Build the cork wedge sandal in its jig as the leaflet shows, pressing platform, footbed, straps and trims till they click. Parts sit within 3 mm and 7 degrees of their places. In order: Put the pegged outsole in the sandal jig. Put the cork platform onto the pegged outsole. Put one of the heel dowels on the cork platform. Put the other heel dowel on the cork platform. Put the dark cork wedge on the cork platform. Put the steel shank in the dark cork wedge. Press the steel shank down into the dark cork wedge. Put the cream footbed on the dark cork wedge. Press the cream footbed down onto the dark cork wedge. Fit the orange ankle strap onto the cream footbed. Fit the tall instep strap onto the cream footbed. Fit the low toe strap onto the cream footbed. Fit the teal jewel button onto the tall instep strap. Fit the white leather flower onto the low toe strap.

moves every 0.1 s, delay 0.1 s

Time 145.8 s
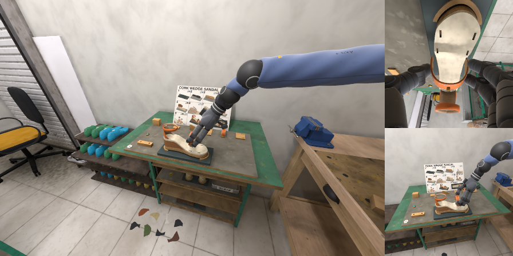C530 R500589380449584516471500404059t500459676i515542678m485539678e646500330 E491530

hold
hold
hold
R499500498
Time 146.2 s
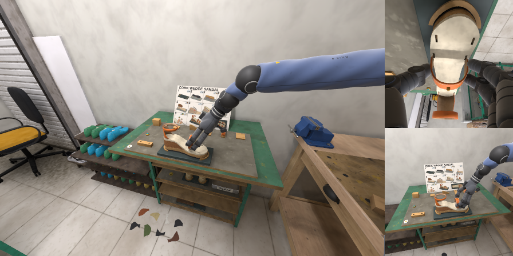C530 R500591380448584515472500404059t500459676i515542678m485539678e646501330 E491530

R499501499499499500500
R499502499
R499501499
R499501498
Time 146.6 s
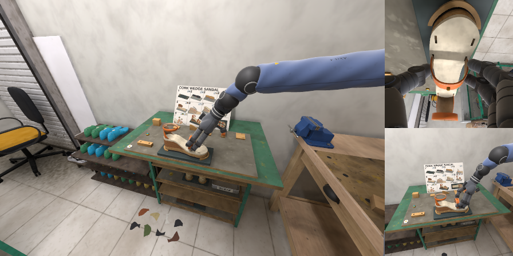C530 R500593380448584514472499404059t500459676i515542678m485539678e646502331 E491530

R499501499
R499501499
R499501499
hold
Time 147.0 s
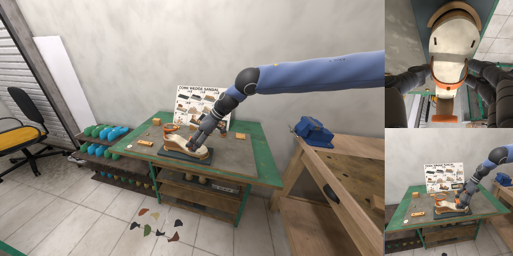C530 R500594380448584514472499404059t500459676i515542678m485539678e646502331 E491530

hold
hold
R499501499
R499504499
R498505499
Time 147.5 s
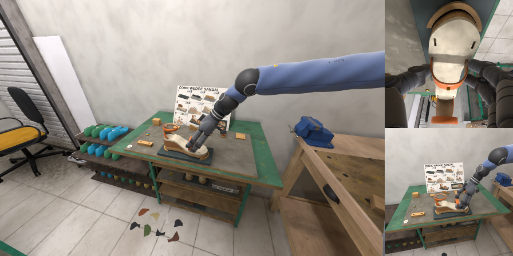C530 R500594380448584514472499404059t500459676i515542678m485539678e646503331 E491530

R498505499
R497507499
R497509499
R497509499
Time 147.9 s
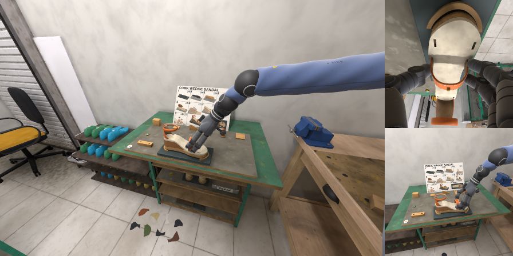C530 R500595380448584514472499404059t500459676i515542678m485539678e646503332 E491530

R497509499
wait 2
R497506499
R497502499
R497500499
R497498499e500497498
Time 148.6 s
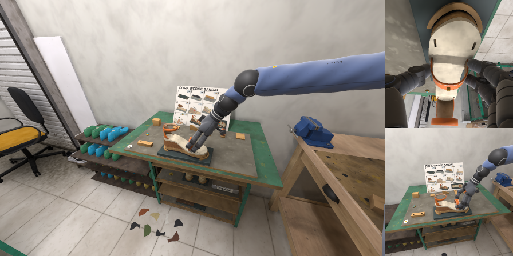C530 R500595380448584514472499404059t500459676i515542678m485539678e646503332 E491530

R497496499e500497498
R497495499
R497496499
R497497499
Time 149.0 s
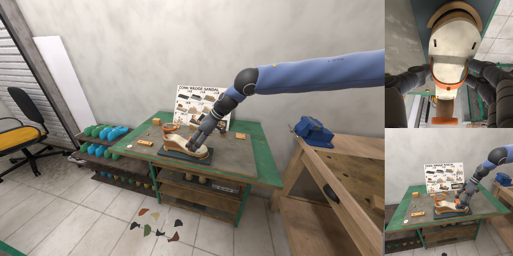C530 R500594380448584514472499404059t500459676i515542678m485539678e645501331 E491530

hold
hold
R498494499
R498491499
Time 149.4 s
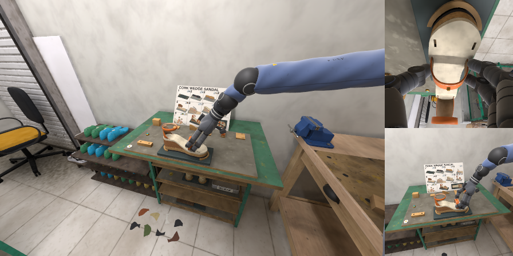C530 R499593380448584514472499404059t500459676i515542678m485539678e645501331 E491530

R498492499
hold
hold
hold
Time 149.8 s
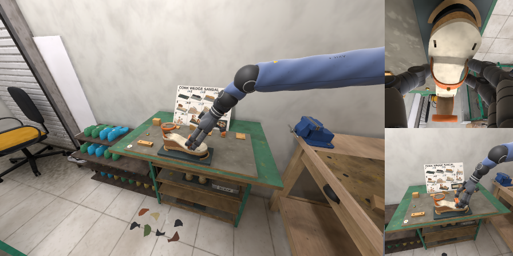C530 R499591380448585514472499404059t500459676i515542678m485539678e645501331 E491530

hold
hold
R501499498500501503500
R503500498499502505500
R503500498
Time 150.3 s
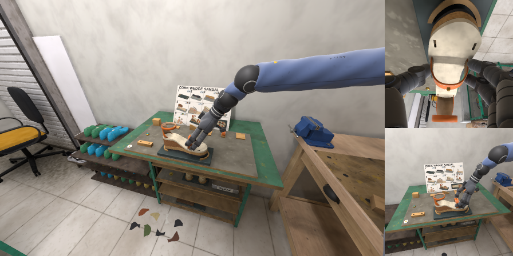C530 R500592380447583514471498404059t500459676i515542678m485539678e648503330 E491530

hold
R499498499
R499497499
hold
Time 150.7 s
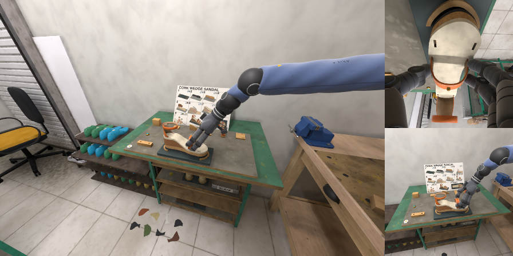C530 R500592380445583514471497404059t500459676i515542678m485539678e649504329 E491530

hold
R500498499500500501500
hold
R499499499
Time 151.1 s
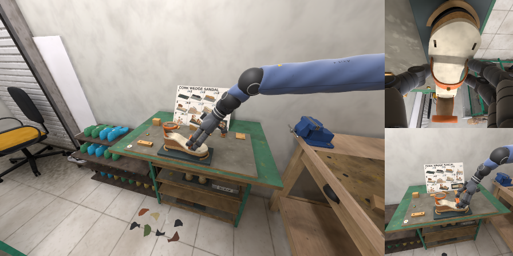C530 R500592380445582514471496404059t500459676i515542678m485539678e649504329 E491530

R499500499
R499501499
R500501499
R500501499
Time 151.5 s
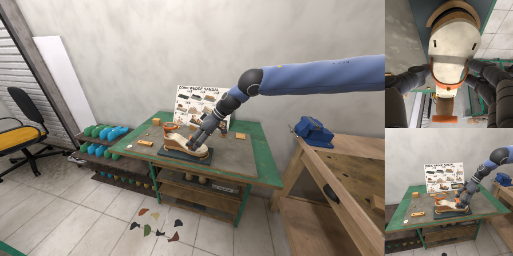C530 R500593380445582514471496404059t500459676i515542678m485539678e649505330 E491530

hold
R499500498
hold
hold
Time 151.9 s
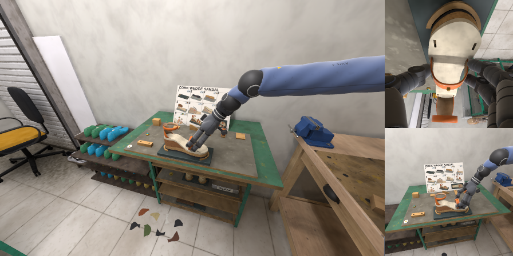C530 R500594380445582514471496404059t500459676i515542678m485539678e649505330 E491530

R499501499
R498503499
R498506499
R497509499
R497511499
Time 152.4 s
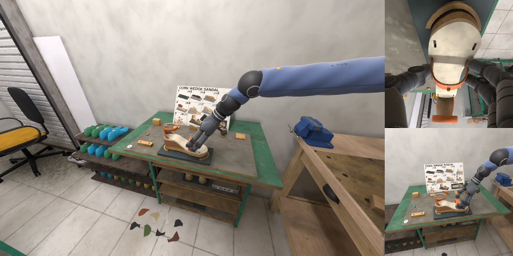C530 R500594380445582514471497404059t500459676i515542677m485539678e649506331 E491530

R496513500
hold
R496514499
R496514499
hold
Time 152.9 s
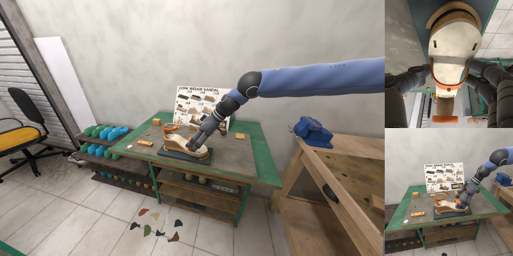C530 R500594381444582514471496404059t500460676i515543677m485540678e649506331 E491530

hold
R496509499e499501501
R496504499
R496500499
R496497499
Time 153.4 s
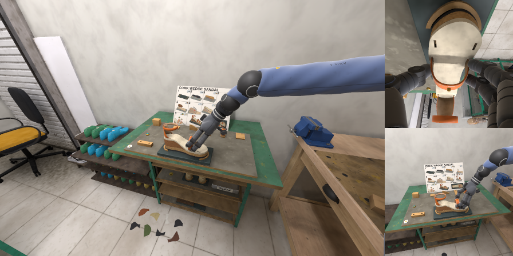C530 R500594381445582513471496404059t500460676i515543677m485540678e648505330 E491530

R496495498
R497494498
hold
hold
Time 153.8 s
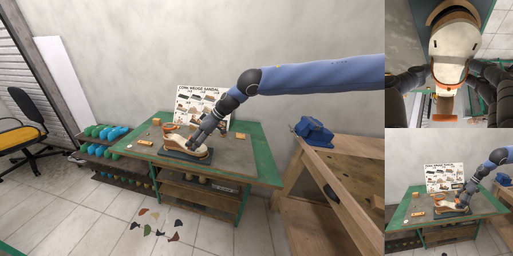C530 R499593380445582514471496404059t500460676i515543677m485539678e648504330 E491530

hold
R499494499
R499490499
hold
R499496499
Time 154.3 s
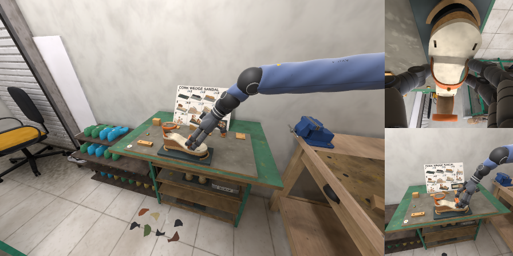C530 R499591380445582514471496404059t500460676i515542677m485539678e648503329 E491530

hold
hold
hold
R501501498501500502500
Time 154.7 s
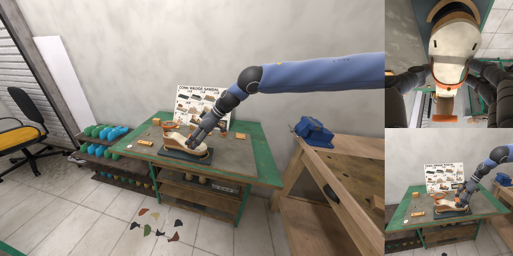C530 R499590380445582514471496404059t500460676i515542677m485539678e648503330 E491530

R503503498502500502500
R503502498
hold
hold
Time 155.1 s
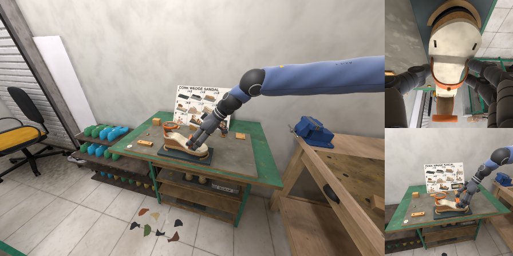C530 R500592380444581515471497404059t500460676i515542677m485539678e650505329 E491530

hold
hold
hold
R499499499
hold
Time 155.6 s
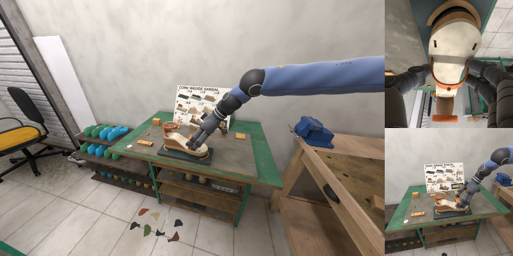C530 R500592380444581515471497404059t500460676i515542677m485539678e650505329 E491530

R499500499
R500500498
R500501498
R499501499
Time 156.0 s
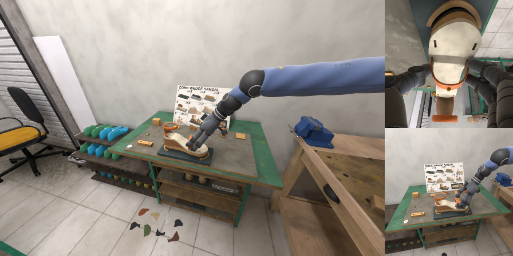C530 R500593380444581515471497404059t500460676i515542677m485539678e650506329 E491530

R499501499
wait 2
R499503499
R498506499
R498508499
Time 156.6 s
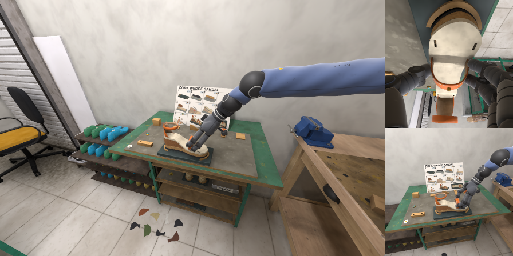C530 R500593380443581515471497404059t500460676i515543677m485539678e650507329 E491530

R497511500e499504503
R496514500
R496516500
R496517500
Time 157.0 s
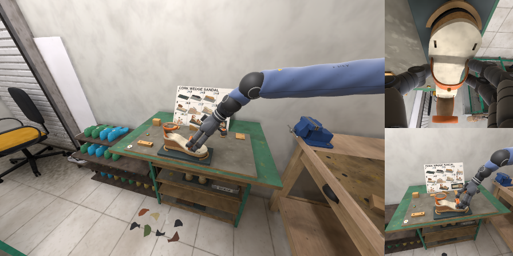C530 R500594381443581515471498404059t500460676i515543677m485540678e650507330 E491530

R496518500
hold
hold
R496512500
R495506500
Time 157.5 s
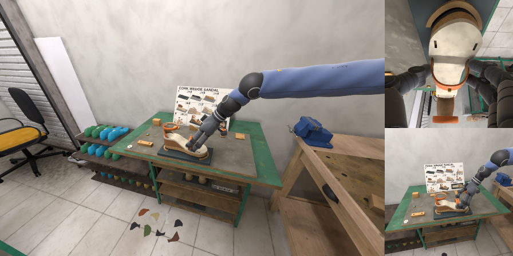C530 R500594381443581515471497404059t500460675i515543677m485540678e650507331 E491530

R495501499
R495498499
R496496498
R498494498
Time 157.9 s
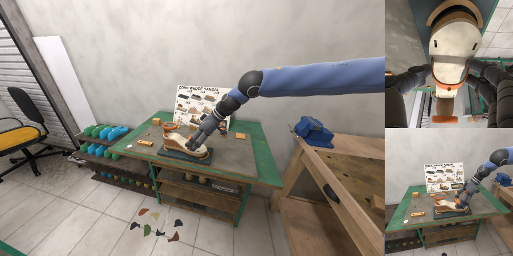C530 R499593380444581515471497404059t500460676i515543677m485540678e649506330 E491530

hold
hold
hold
hold
R499501499t500523494i500481497m500482496
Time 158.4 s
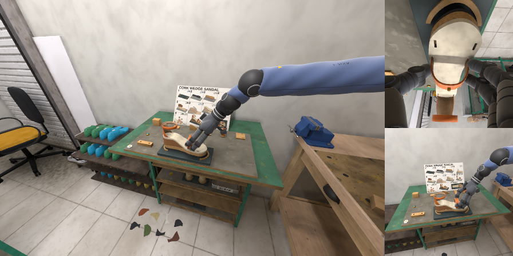C530 R499592380444581515471497404059t500460676i515543677m485539678e649505330 E491530

R499503499t500508498i500493499m500494499e502502499
R499502499t500499500i500501500m500501500
Rt500498500i500502500m500502500
R499500499t500497500i500503500m500503500
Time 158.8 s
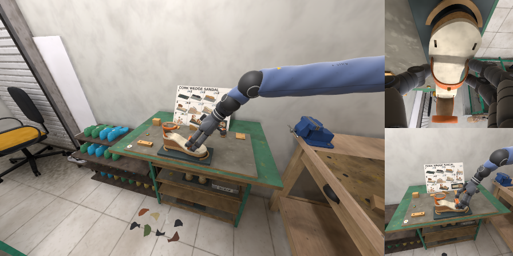C530 R499593380444581515471497404062t500458676i515544678m485541678e649505330 E491530

R499499499t500496500i500504500m500504500
R499493499t500490500i500508500m500509500
R499486499t500492501i500505501
R499480498
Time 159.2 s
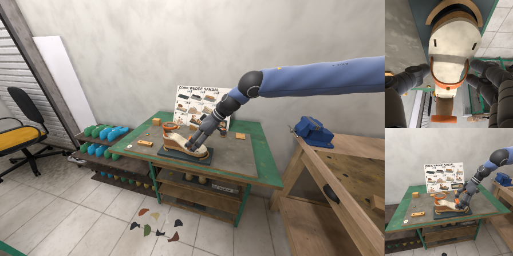C530 R499592380443581515471497404075t500451676i515550678m485547678e649504329 E491530

R499478498m500502500
R499480499i500499500
R499484499
R499491499
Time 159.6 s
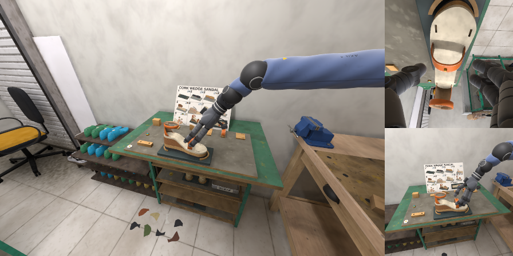C530 R499584380443581515471497404080t500448677i515551678m485550678e650502327 E491530

hold
hold
R500507500496501500500e500503501
R501515502494502500500e500507504
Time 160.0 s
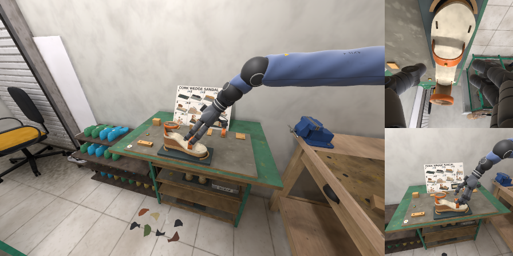C530 R499583380443581515471497404080t500448677i515551678m485550678e649502327 E491530

R501520502495501500500e501511506
R500520500e503511505
R500517499
R499510498
